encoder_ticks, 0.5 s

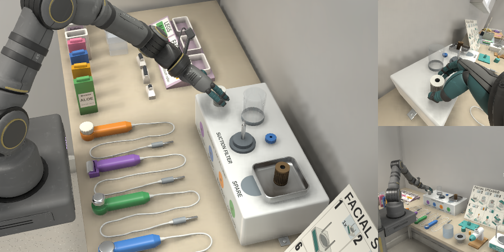R joints -43 40 -14 97 -66 43 173, 576 157 37, 61 16 -78, 26 -97 0, 47, tips 13 10 104, 18 69 105, 3 69 105. Torso joints 567. Base. Camera 248 -866 960, 17 70 -70, 97 -25 -1
1559,2506,1889,3156,1301,2533,4017,47,13,10,104,18,69,105,3,69,105,567,0,0,2048

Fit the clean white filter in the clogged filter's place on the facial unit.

1559,2506,1889,3157,1301,2533,4017,32,13,17,105,18,61,105,3,60,105,567,0,0,2048
